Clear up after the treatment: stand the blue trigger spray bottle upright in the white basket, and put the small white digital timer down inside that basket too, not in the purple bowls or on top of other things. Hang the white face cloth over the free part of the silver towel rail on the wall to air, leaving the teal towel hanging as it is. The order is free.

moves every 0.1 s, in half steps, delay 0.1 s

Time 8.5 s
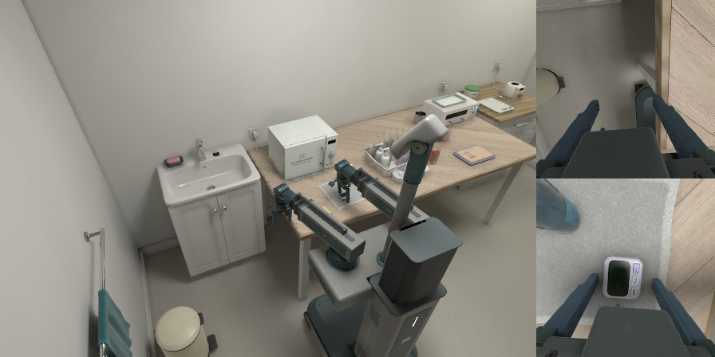C540 R599842611514599506538500407080e604780585 L506843559500600500592500538080e522780540

hold
hold
R492498500
R485498500500498500494
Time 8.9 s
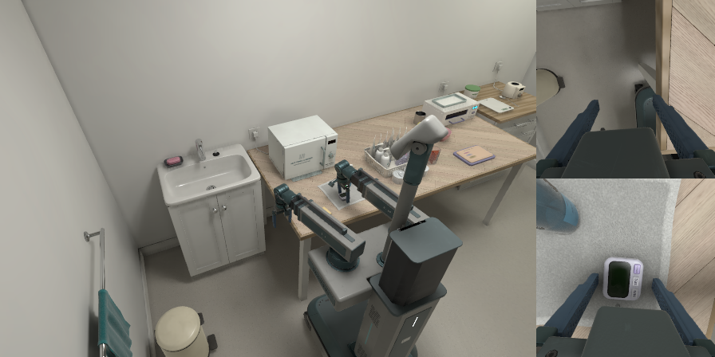C540 R599842611514599506538500407080e604780585 L506843559500600500592500538080e522780540

R489498501
hold
R502498499500500500494
R502498499500500500494
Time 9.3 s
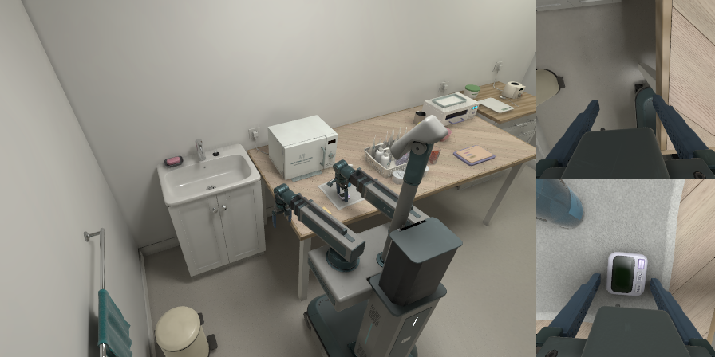C540 R597842611514599506539500408072e602780586 L506843559500600500592500538080e522780540

R500498500500500500494
R500498500500500500494
R501498498500500500494
R502498499500500500494
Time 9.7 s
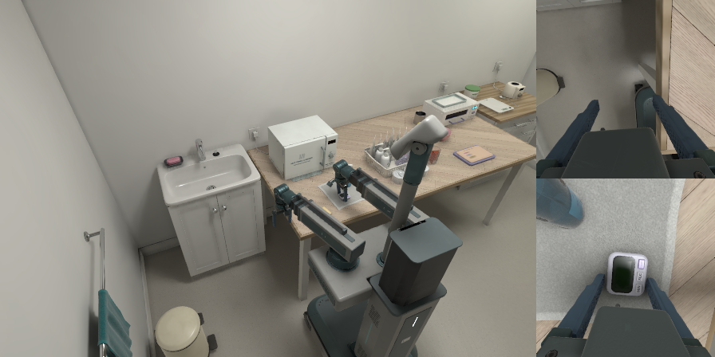C540 R597842611515599506539500408060e602780586 L506843559500600500592500538080e522780540

R502498499500500500494
R501498498500500500494
hold
hold
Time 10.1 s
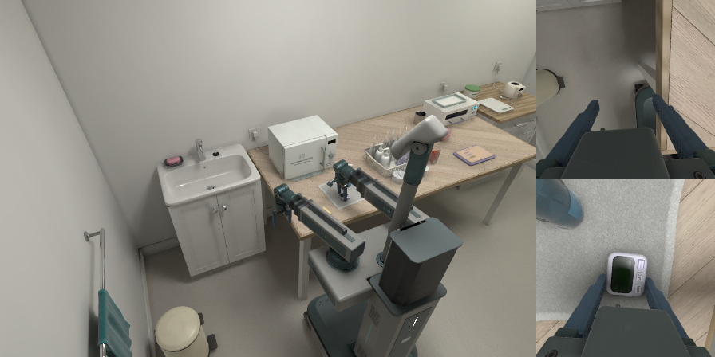C540 R597842611515599506539500408054e602780586 L506843559500600500592500538080e522780540

R500498500500500500494
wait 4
R502498499
hold
R502498499
hold
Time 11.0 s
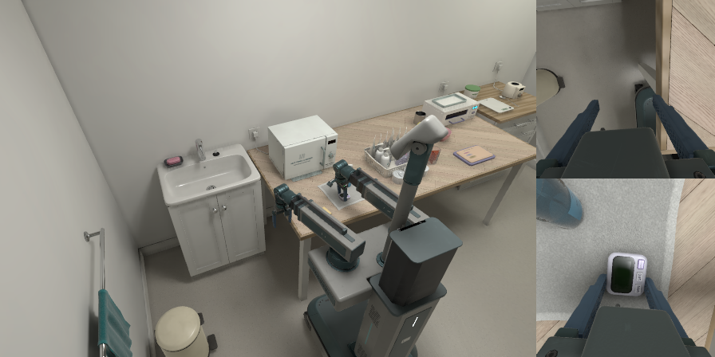C540 R598842611515599506539500408054e602780586 L506843559500600500592500538080e522780540

hold
R501496498 L502494499
R501486498e500490500 L502486499e500490500
R501476498e500478500 L501474498e500478500
R501464498e500466500 L501464498e498466499
R502452501e498460499 L501452498e498460499
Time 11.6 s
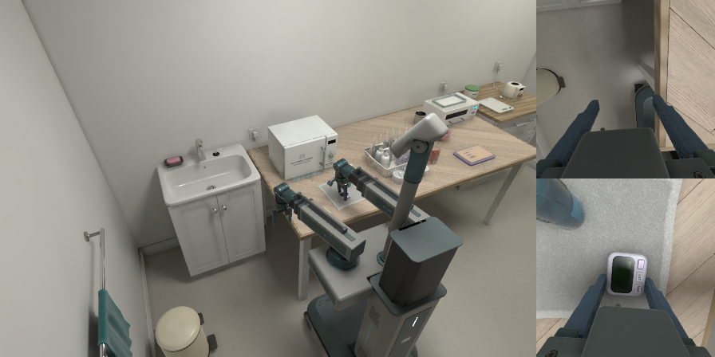C540 R598840611515599506539500408054e602778586 L506841559500600500592500538080e522778540

R502444501e498456499 L500444500e499456502
R501442498e496456499 L500440500e499456502
R501440498e499456498 L502440499e500456500
R501444498e500458500 L502442499e500458500
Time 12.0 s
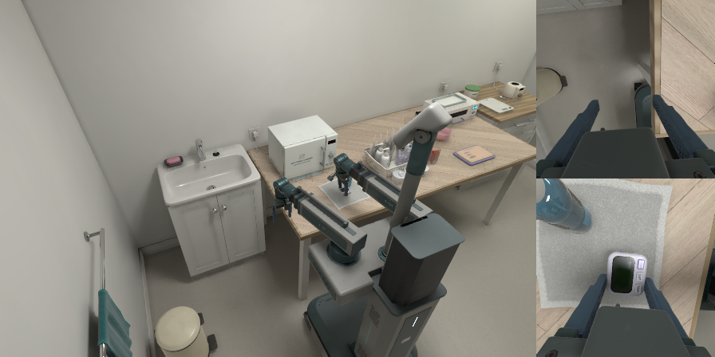C540 R598830611515599506539500408054e602768586 L506831559500600500592500538080e522768540

R501442498e500458500 L501440498e500458500
R502442499e500458500 L501442498e498458499
R502440501e500458500 L501440498e500458500
R500442500e500458500 L502442501e499458502
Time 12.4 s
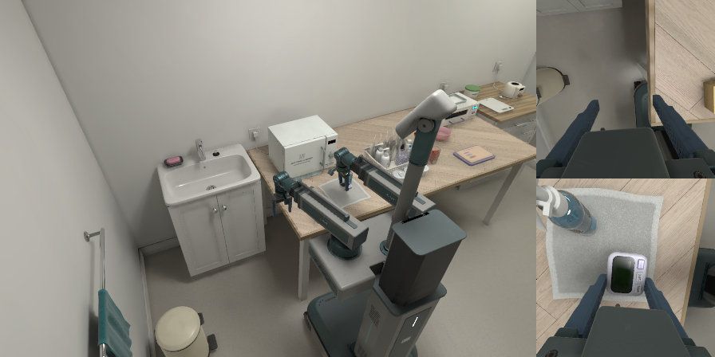C540 R598820611516599506539500408054e602758586 L506821559500600500592500538080e522758540

R501442498e500456500 L500442500e499456502
R501442498e501456498 L501442498e498456499
R502442499e500456500 L501440498e500456500
R502442499e500458500 L502440499e500458500
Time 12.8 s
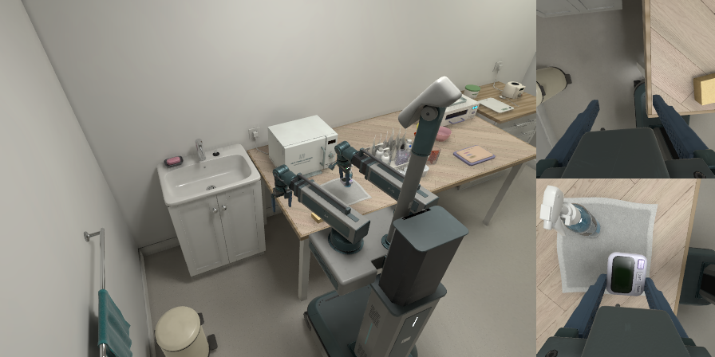C540 R598810611516599506539500408054e602748586 L506811559500600500592500538080e522748540

R501442498e500456500 L502442499e500456500
R500448500e502456501 L501448498e500456500
R500460500e504460501 L500458500e498460501
R502476499e504476499 L500474500e499476502
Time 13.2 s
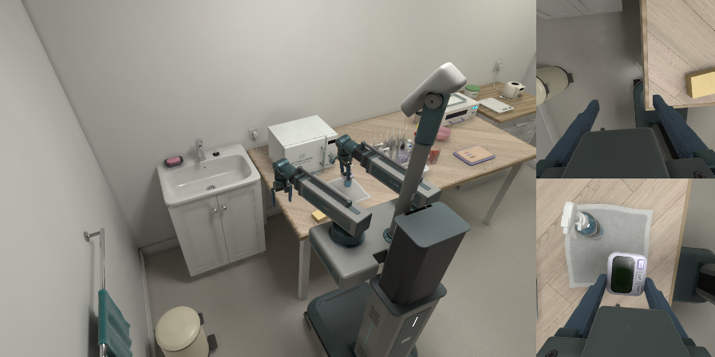C540 R598800611515599506539500408054e602738586 L506801559500600500592500538080e522738540

hold
R501498498
hold
hold
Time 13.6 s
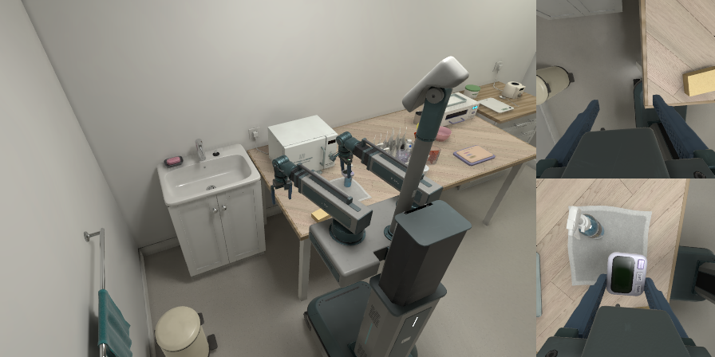C540 R598797611515599506539500408054e603735586 L506798560500600500592500538080e522735540

R524498511500490500500
R550498524500476500500
R573498536499462502500
R588498544500454500500
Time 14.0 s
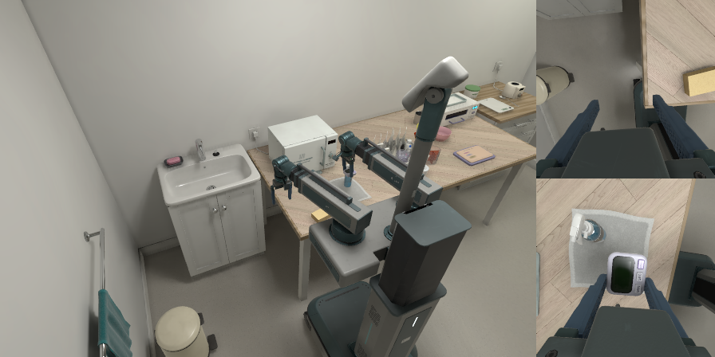C540 R603798614514599507547500412054e607736587 L506798559500600500592500538080e522736540

R595498548502450501500
R597498548502448501500
R597496548501448498500
R595496548501448498500
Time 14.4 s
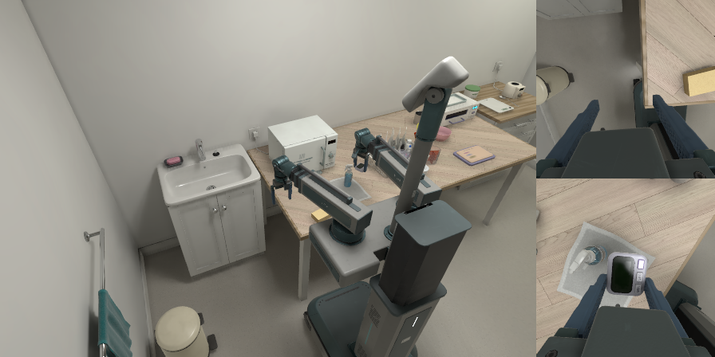C540 R623798624509599512576501434054e625736593 L506798559500600500592500538080e522736540

R595498548500448500500
R595498546500450500500
R595498548501450498500
R595498548501448498500
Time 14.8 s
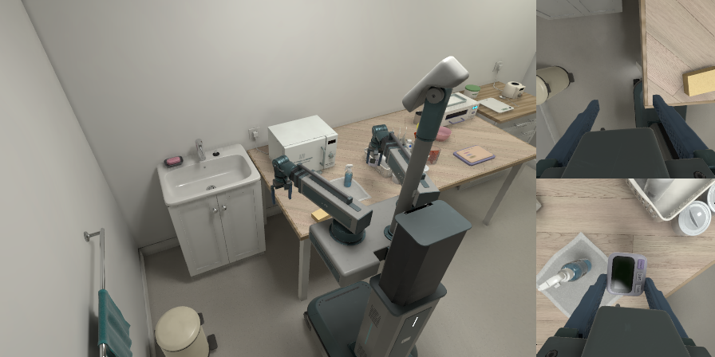C540 R644798635504599514595500468054e644735601 L506798560500600500592500538080e522735540

R595498548502448501500
R595498546502448501500
R593498546500448500500
R591498547500450500500
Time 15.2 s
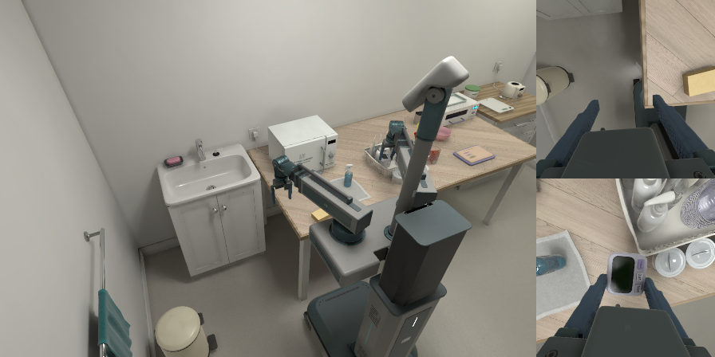C540 R665797646498599516600501506054e664735611 L506798560500600500592500538080e522735540

R586498550501460498500
R575498551501472498500
R564498554500484500500
R552498555
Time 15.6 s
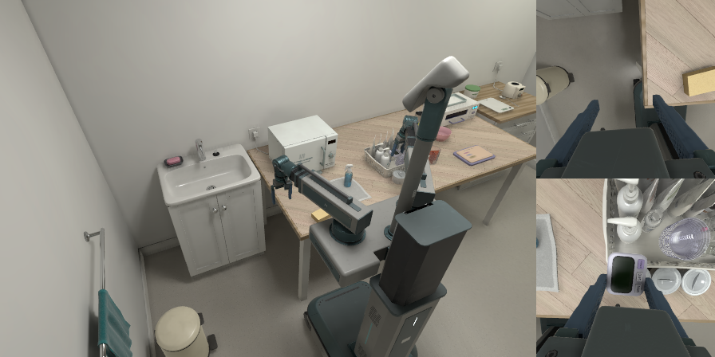C540 R684798658494599514593500536054e682735624 L506798560500600500592500538080e522735540

R538498543502498499500
R526496528
R513496512
hold
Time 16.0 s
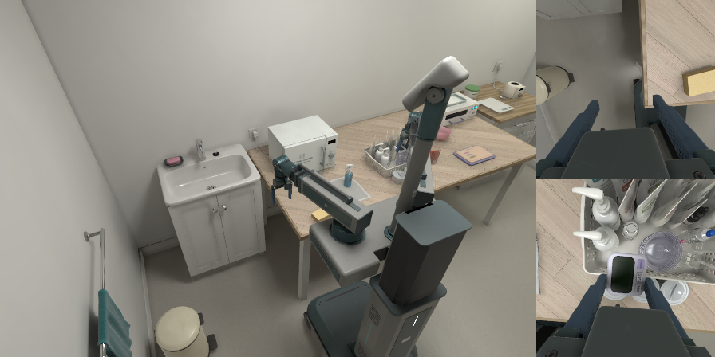C540 R693798668494599515592500539054e690735634 L506798560500600500592500538080e522735540

hold
hold
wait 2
R498498499
hold
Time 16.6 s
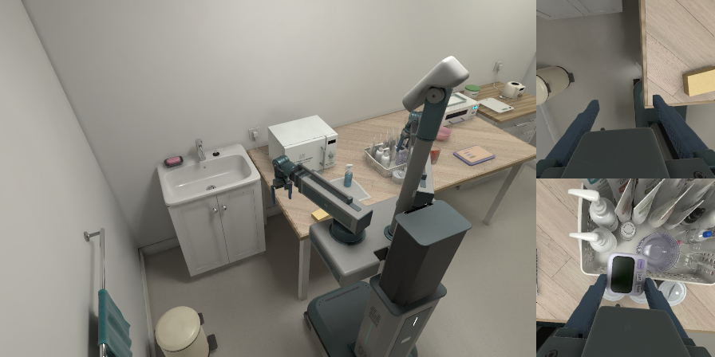C540 R693798668494599515592500539054e690735634 L506798560500600500592500538080e522735540

R499498498
hold
hold
R496498501
R493498504
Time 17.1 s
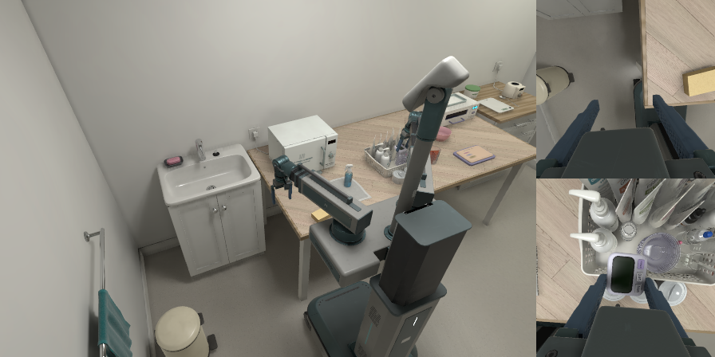C540 R693798668494599515592500539054e690735634 L506798560500600500592500538080e522735540

R495498505
R498498501499500502500
hold
R501498498500500500500
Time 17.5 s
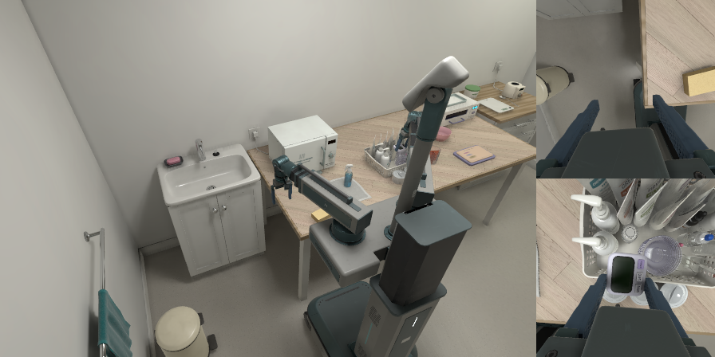C540 R692798669494599514592500539054e689735636 L506798560500600500592500538080e522735540

hold
R501504498e499506498 L501504498e500506500
R501514498e501518498 L501516498e500518500
R501526498e501530498 L501528498e500530500
R499536498e500538500 L501538498e500538500
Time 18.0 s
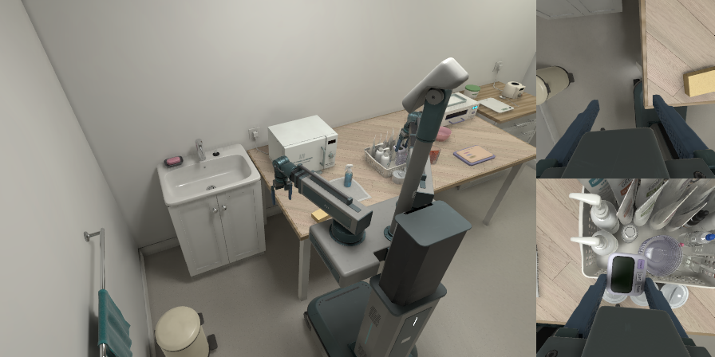C540 R692799669494599514592500539054e689737636 L506800560500600500592500538080e522737540

R499546498e498544501 L501548498e500544500
R501554498e499544504 L501556498e500544500
R501554498e499544504 L499556498e498544499
R501552498e500544500 L499554498e498544499
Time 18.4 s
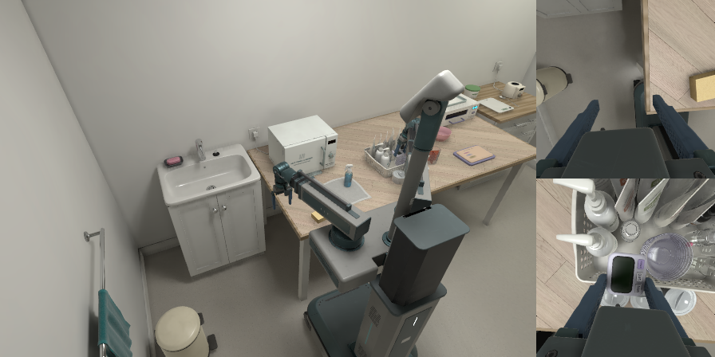C540 R692809669494599514592500539054e689746636 L506809560500600500592500538080e522746540

R499552498e500542500 L501554498e500542500
R499552498e500542500 L501554498e500542500
R501554498e500544500 L501556498e500544500
R501552498e500544500 L501554498e500544500
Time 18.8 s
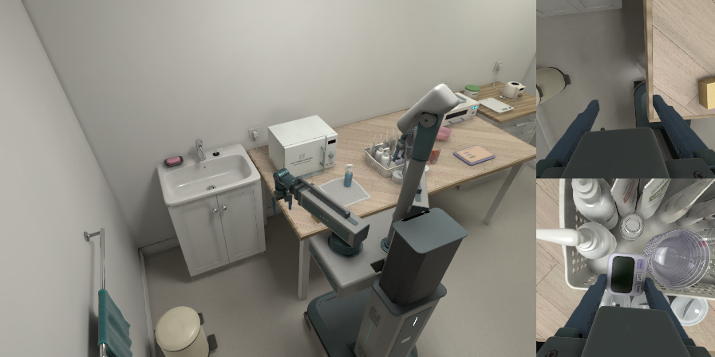C540 R692819669494599514592500539054e689756636 L506819559500600500592500538080e522756540

R501554498e500542500 L501556498e500542500
R501552498e500544500 L499552498e498544499
R501554498e500544500 L499554498e498544499
R501554498e500544500 L501554498e499544502
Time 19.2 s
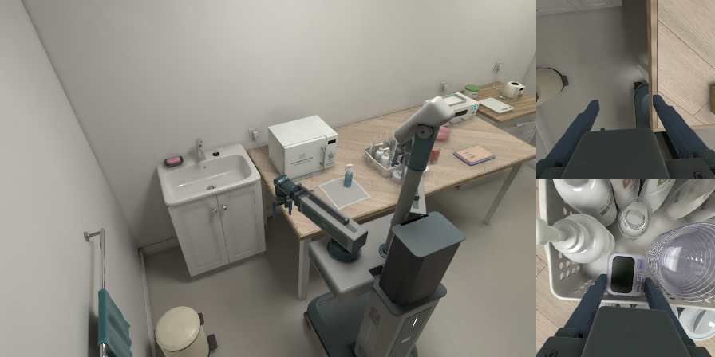C540 R692829669494599514592500539054e689766636 L506829559500600500592500538080e522766540

R499552498e500544500 L501554498e499544502
R499550498e500544500 L500552500e499544502
R501542498e501544498 L500544500e499544502
R501530498e501534498 L501532498e500534500
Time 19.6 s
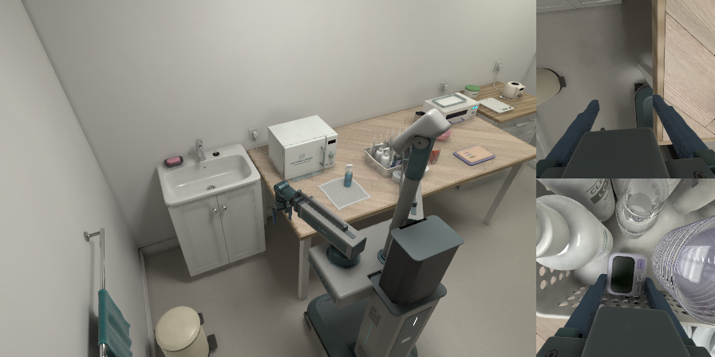C540 R692839669494599514592500539054e689776636 L506839559500600500592500538080e522776540

R501512498e500516500 L501514498e498516499
hold
hold
R500498500499500502510
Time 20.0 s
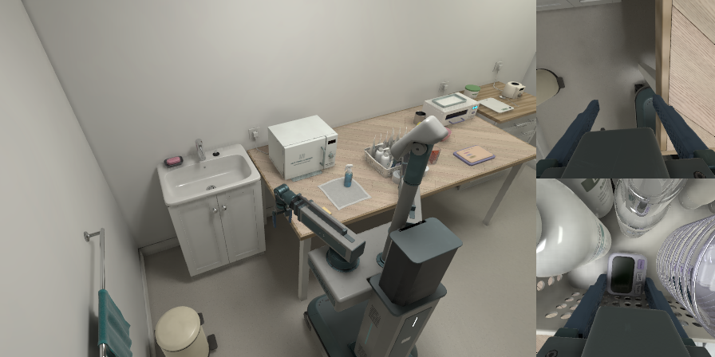C540 R692843669494599515592500539054e689781635 L506844559500600500592500538080e522781540

R500498500500500500506
hold
hold
hold
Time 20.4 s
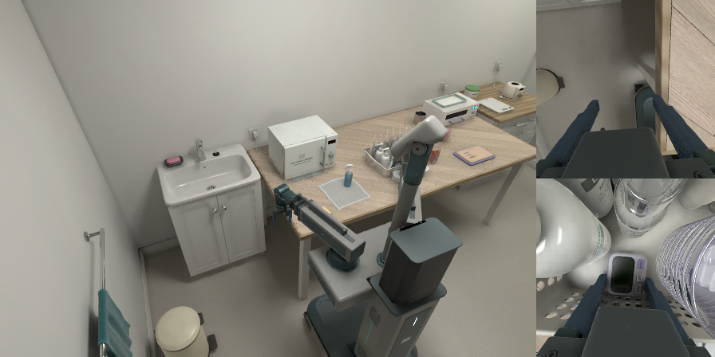C540 R692843669494599514592500539061e689781635 L506844560500600500592500538080e522781540

hold
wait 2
R501496498 L499496498
R501488498e502492501 L499490498e498492499
R501474498e502478501 L501476498e500478500
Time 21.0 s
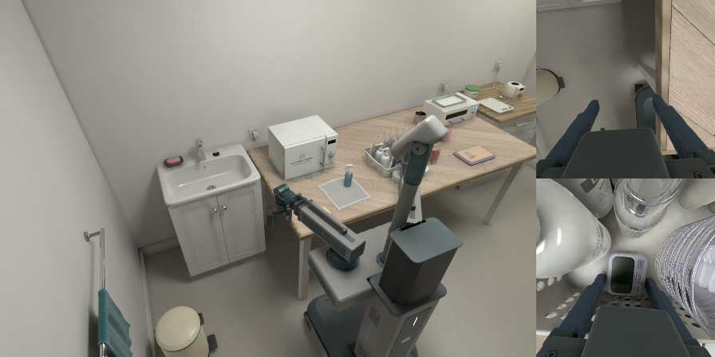C540 R692843669494599514592500539060e689781636 L506843559500600500592500538080e522781540

R501458498e501464498 L501460498e500464500
R499446498e501456498 L501446498e500456500
R499438498e502456494 L501438498e498456499
R501440498e503456497 L501440498e500456500
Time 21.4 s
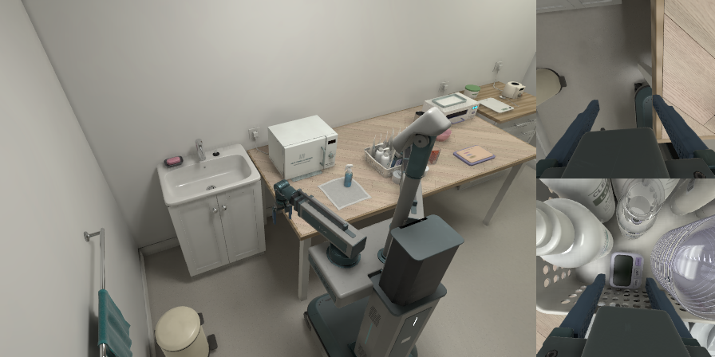C540 R692834669494599515592500539060e689774635 L506835559500600500592500538080e522774540

R501440498e502458499 L501442498e498458501
R500442500e502456501 L498442499e498456501
R500442500e502456501 L498442499e498456501
R501442498e502458501 L501442498e500458500
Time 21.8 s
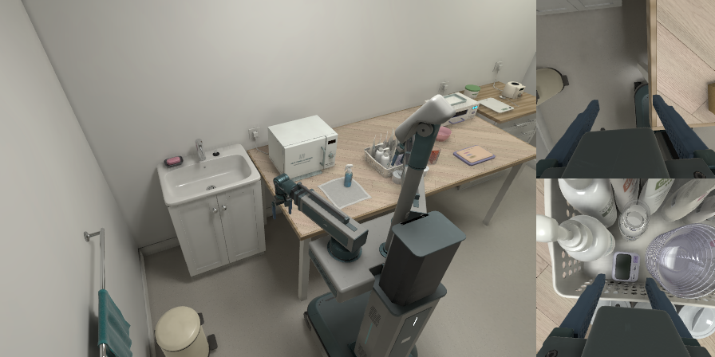C540 R692824669494599515592500539060e689764635 L506825560500600500592500538080e522764540

R501446498e500456500 L501446498e500456500
R501456498e499460504 L501458498e500460500
Re499478502 L501476498e500478500
R499492498
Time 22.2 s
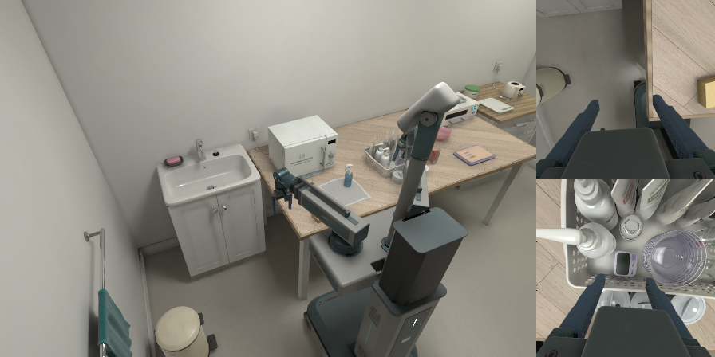C540 R692815669494599514592500539060e689754635 L506816559500600500592500538080e522754540

hold
hold
hold
R493498473496490499500
R485498446495478497504
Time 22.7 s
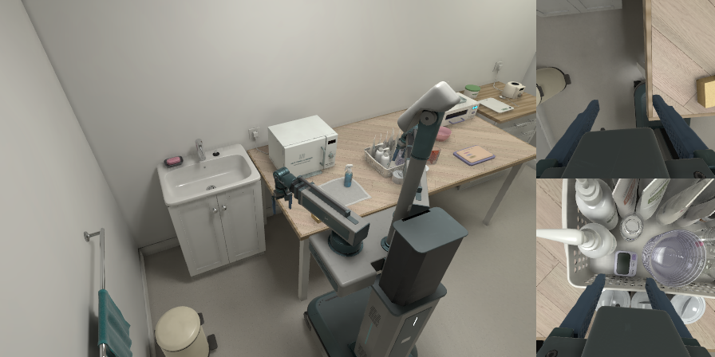C540 R692816669494599514592500539060e689753635 L506816559500600500592500538080e522753540

R472498424491462495500
R459498419489450493500
R447498442493442494500
R439498471497436495500
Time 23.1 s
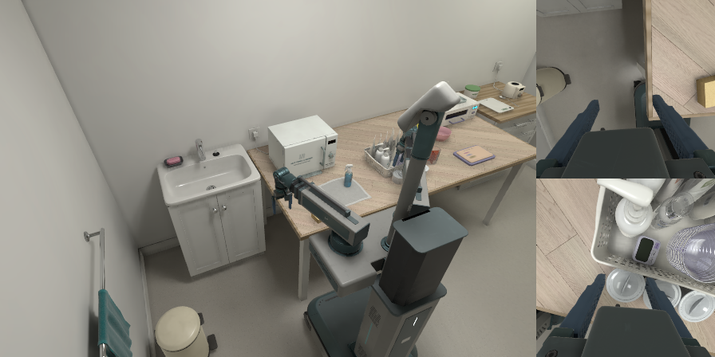C540 R686816655495600507579500562062e683753626 L506816559500600500592500538080e522753540

R434498491499434498500
R433498497499434498500
R435498497499434498500
R435498497499436498500
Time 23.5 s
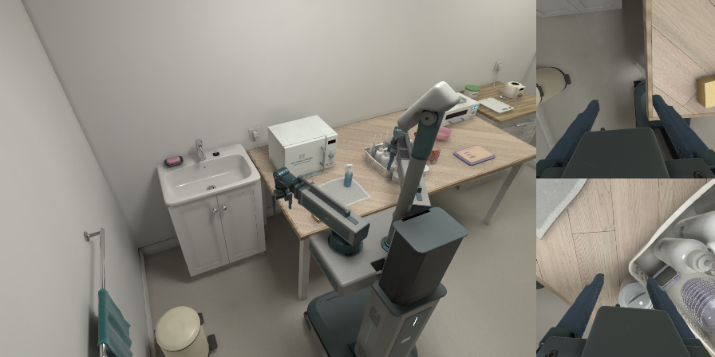C540 R672816651496600503540499592064e671753624 L506816559500600500592500538080e522753540

R433498497501436498500
R432498499501434498500
R435498497501434498500
R433498497499436498500
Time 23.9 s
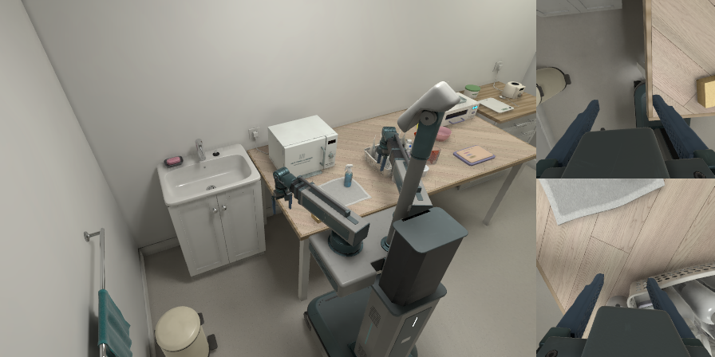C540 R657816651498600501491499600064e658753625 L506816559500600500592500538080e522753540

R428498497499440498500
R424498498501446498500
R420498497500466500500
R422496498500486500500
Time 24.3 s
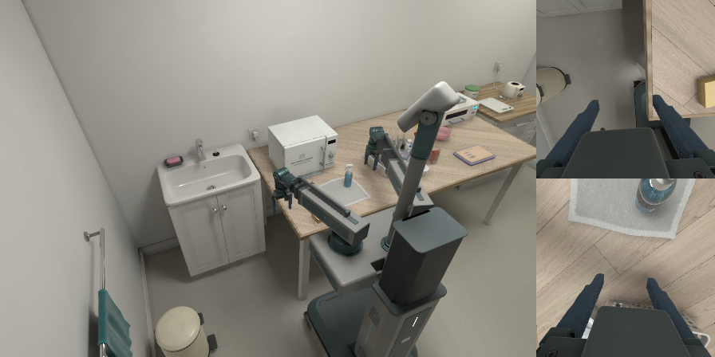C540 R641816651500600500447500585064e643753625 L506816559500600500592500538080e522753540

R436498498
R457498497
R482496499
hold
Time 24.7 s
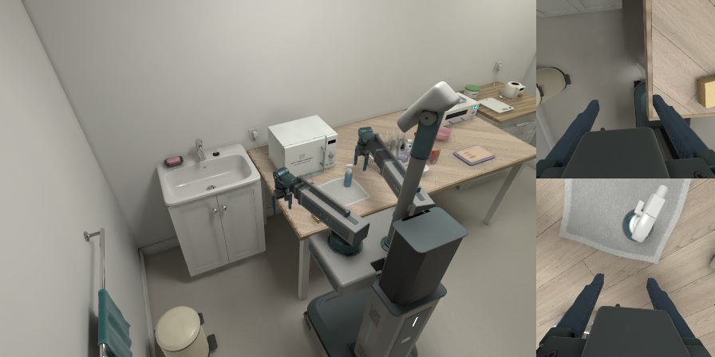C540 R627816650501600500442501582064e632753625 L506816559500600500592500538080e522753540

R501498498
hold
R499496498
R489498493
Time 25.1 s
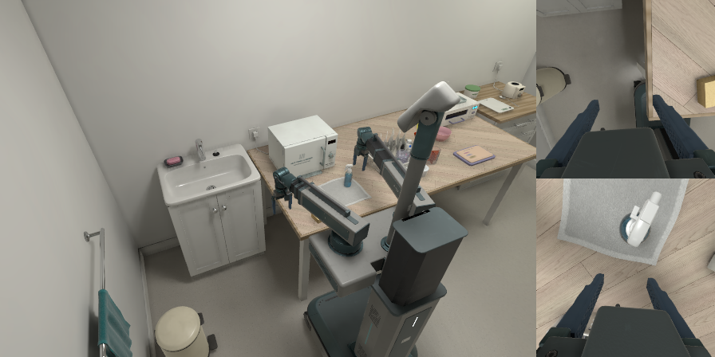C540 R626816650500600500442500582064e631753625 L506816559500600500592500538080e522753540

R477498486
R464496478
R457496474
R454498471
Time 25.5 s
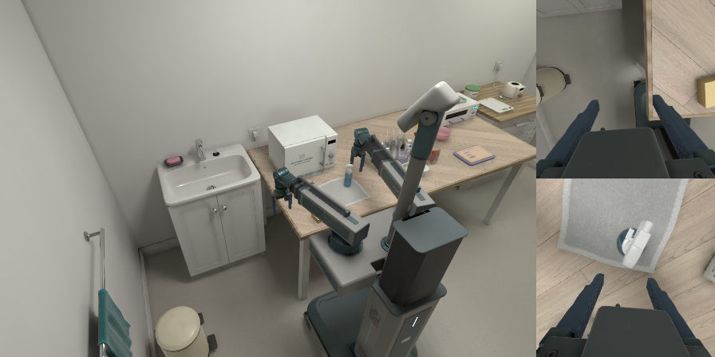C540 R620816647500600500442500582064e627753623 L506816559500600500592500538080e522753540

R454498471
R464498478
R475498485
R487498493
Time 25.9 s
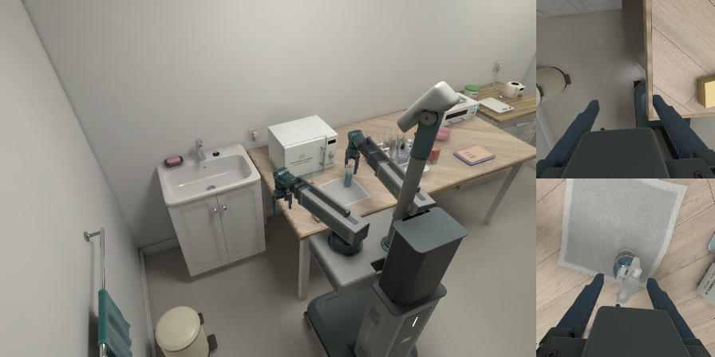C540 R611816642501600500442500582064e619753618 L506816559500600500592500538080e522753540

hold
hold
R502498499499500502494
hold
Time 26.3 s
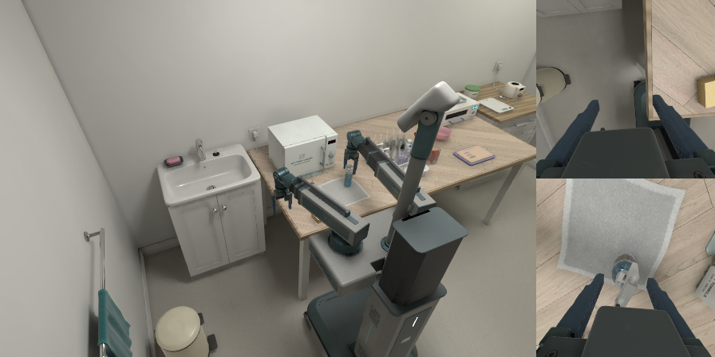C540 R610816641500600500442500582064e618753617 L506816559500600500592500538080e522753540

hold
hold
R501498498500500500494
hold
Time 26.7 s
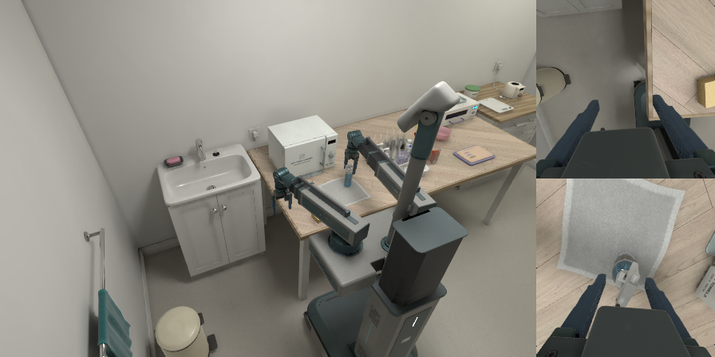C540 R610816641500600500442500582052e619753617 L506816559500600500592500538080e522753540

R501498498500500500494
hold
R501498498502500501494
hold
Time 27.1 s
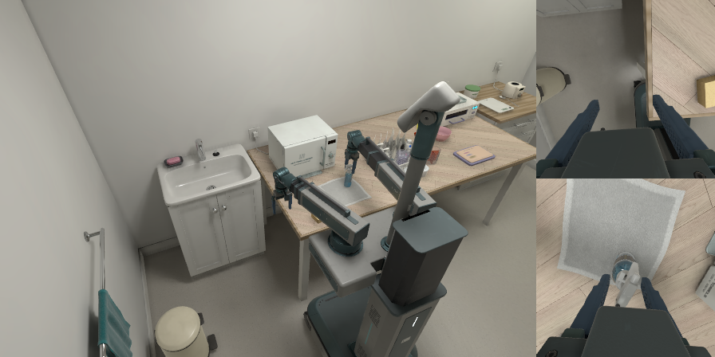C540 R610816641500600500442500582040e618753617 L506816559500600500592500538080e522753540

R501498498500500500494
hold
R501498498500498500494
hold
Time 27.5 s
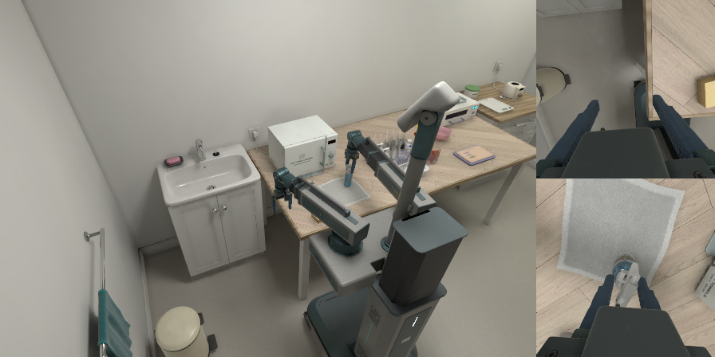C540 R610816641500600500442500582028e618753617 L506816559500600500592500538080e522753540

R501498498500500500494
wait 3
R502498499500500500494
hold
hold
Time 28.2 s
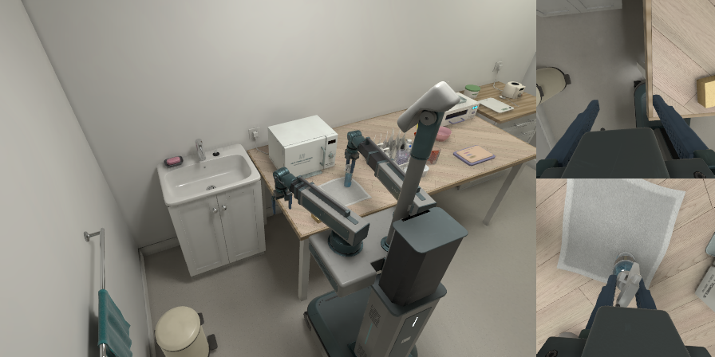C540 R610816641500600500442500581026e618753617 L506816559500600500592500538080e522753540

R501496498
R501488498e498492499 L501488498e498492499
R501474498e498476499 L501474498e498476499
R501458498e498464499 L501458498e498464501
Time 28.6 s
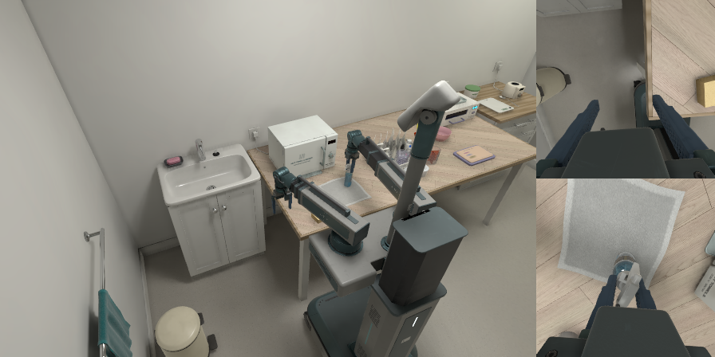C540 R610815641500600500442500581026e619753617 L506815559500600500592500538080e522753540

R501446498e498456499 L501446498e499456502
R501438498e500456500 L501438498e499456502
R501438498e500456500 L501440498e499456502
R501440498e500456500 L501442498e500456500
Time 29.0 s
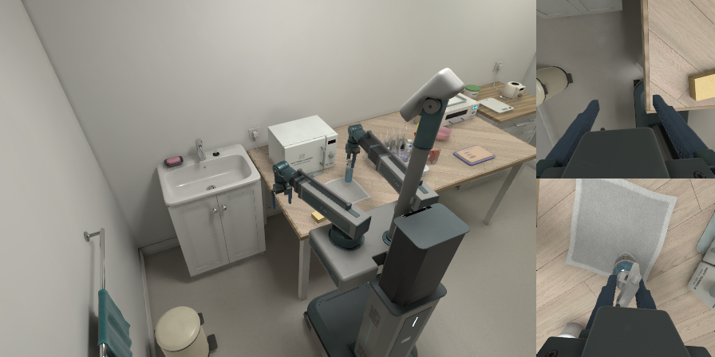C540 R610805641500600500442500581026e618744617 L506805559500600500592500538080e522744540

R501440498e500456500 L501442498e500456500
R502440499e500456500 L501440498e500456500
R502444499e500456500 L502446499e500456500
R501456498e500460500 L502458499e500460500
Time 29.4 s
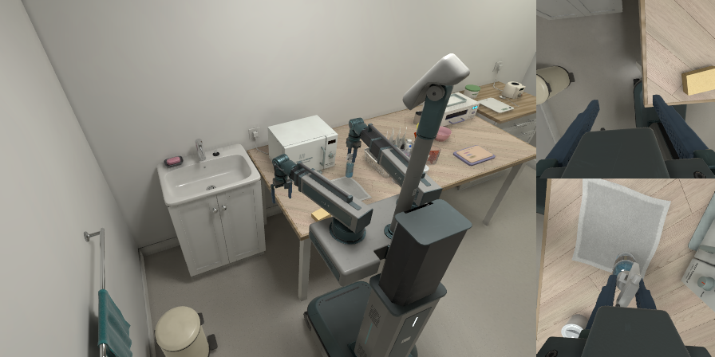C540 R610795641500600500442500581026e618734617 L506795559500600500592500538080e522734540

R501474498 L501476498
hold
hold
hold
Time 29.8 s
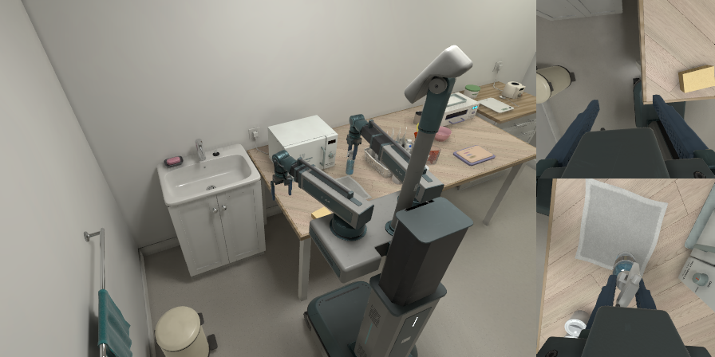C540 R610791641500600500442500581026e618728617 L506791559500600500592500538080e522728540

hold
R514496502500510500500 L519498505500514500470
R531496506500520500500 L538498512500528500500
R549498509500528500500 L557498519500540500500
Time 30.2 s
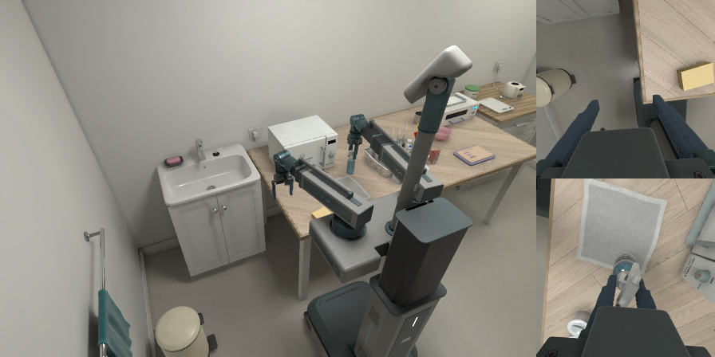C540 R612791642500600500446500584026e619728617 L508791561500600500595500532080e523728540

R560498510501536498500 L568498524500550500500
R561496512501538498500 L573498528500554500500
R561496512500538500500 L573498528501556498500
R563496513500538500500 L574498526501556498500
